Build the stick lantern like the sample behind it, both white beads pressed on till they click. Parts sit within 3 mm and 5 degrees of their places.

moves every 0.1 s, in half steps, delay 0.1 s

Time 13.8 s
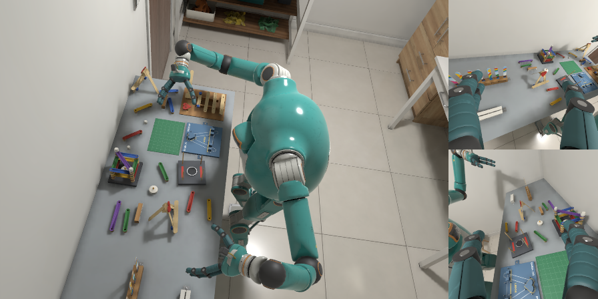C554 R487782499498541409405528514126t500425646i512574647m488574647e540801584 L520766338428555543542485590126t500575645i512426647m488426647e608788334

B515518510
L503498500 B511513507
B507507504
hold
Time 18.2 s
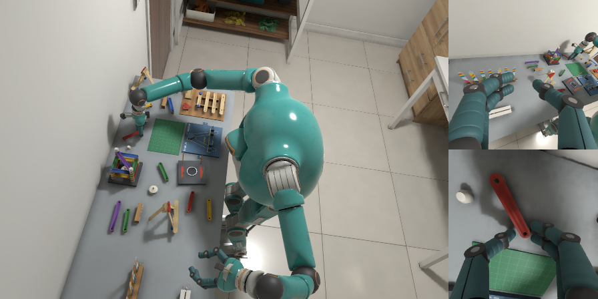C554 R448853511500600500478500598024t500479645i512520647m488520647e511795551 L518765330427554541540485591030t500524646i512477647m488477647e605788329

hold
hold
R500502497t500503500i500497500m500497500
R500504497500498500500t500504500i500495500m500495500
Rt500504500
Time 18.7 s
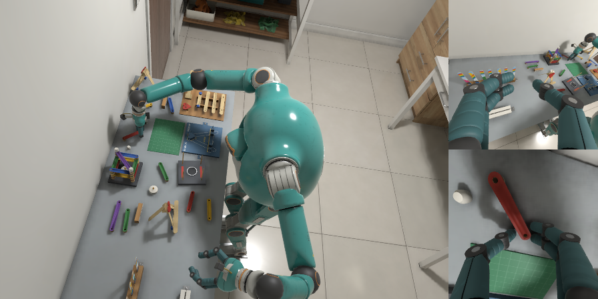C554 R448853511500600500477500597020t500481645i512518647m488518646e512795551 L518765330427554541540485591030t500524646i512477647m488477647e605788329

Rt500504500i500495500m500495500
Rt500504500i500495500m500495500
Rt500504500i500495500m500495500
Rt500505500i500495500m500495500
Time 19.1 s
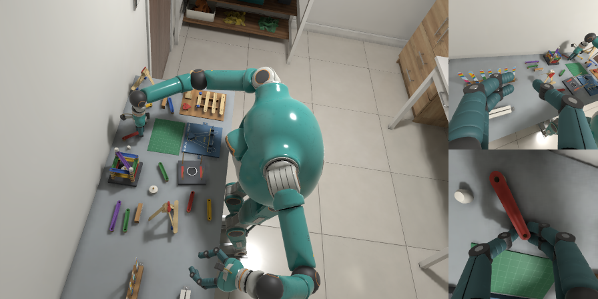C554 R448853510500600500477500597011t500485645i512512647m488513647e511795551 L518765330427555541540485591030t500524646i512477647m488477647e605788329

Rt500505500i500495500m500495500
Rt500501500i500499500m500499500
Rt500510495i500492496m500492496
Rt500520489i500485492m500485492
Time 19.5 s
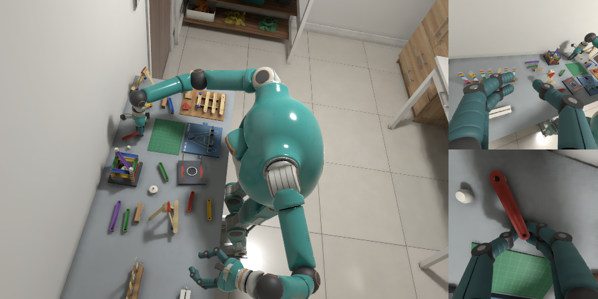C554 R448853510500600500477500597007t500487646i512510647m488510647e511795551 L518765330427555541540485591030t500524646i512477647m488477647e605788329

Rt500526485i500480490m500480490
R501500502
R502484499t500524487
R507464495501498502500
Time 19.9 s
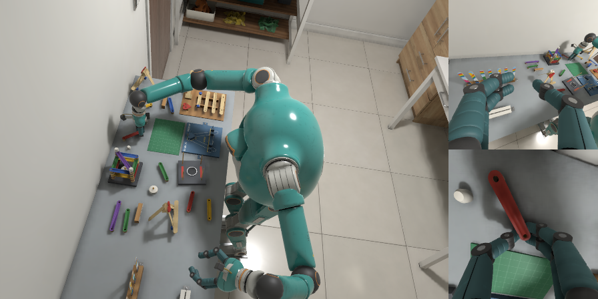C554 R449852511500600500477500597004t500489644i512509646m488509646e511795551 L518765330427555541540485591030t500524646i512477647m488477647e605788329

R529442479500490510500t500523487e509486533
R557434463498480518500e521492551
R569444456499472530500
R572458457498466538500
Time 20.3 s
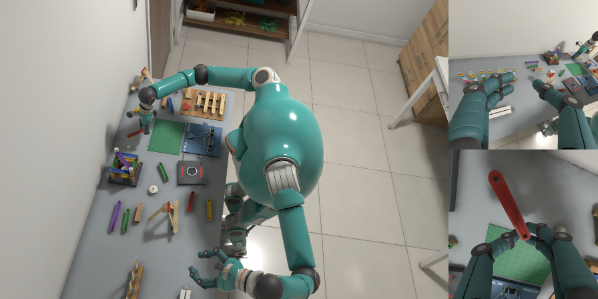C554 R458839504486599498465496593004t500489644i512509646m488509646e515794561 L518765330427554541540485591030t500524646i512477647m488477647e605788329

R577464453497462541500
R587458444501454543500
R598452434504444534500
R600446430513440501500
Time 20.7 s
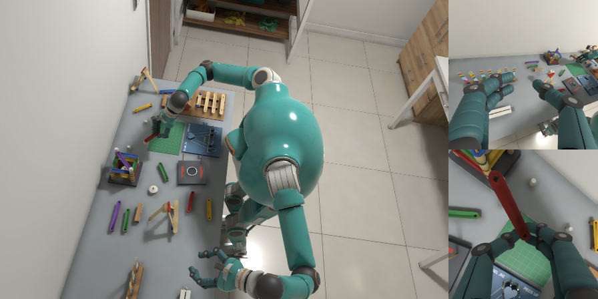C554 R477830492459590488438482577004t500489644i512509646m488509646e522796569 L518765331427554541540485591030t500524646i512477647m488477647e605788329

R594444429523440470500e436434447
R589444428527444452500e418390428
R587448432527452447500e425378421
R578466443519464460500e449404431
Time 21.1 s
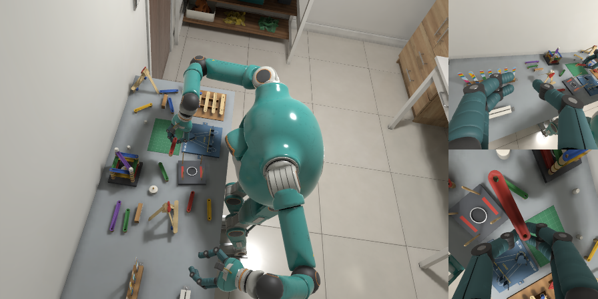C554 R497819479489599495410492543004t500489644i512509646m488509646e507777555 L518765330427555541540485591030t500524646i512477647m488477647e605788329

R561486458511476478500e471448447
R534508476505486489500e488488469
R512520489
R503516498499498498500
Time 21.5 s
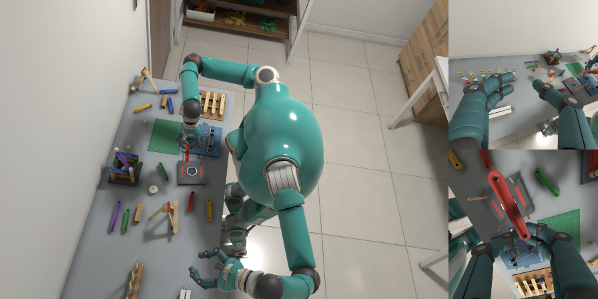C554 R506820473499600500405499531004t500489644i512509646m488509646e504771548 L518765330427554541540485591030t500524646i512477647m488477647e605788329

hold
hold
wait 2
R497500500
R496502498
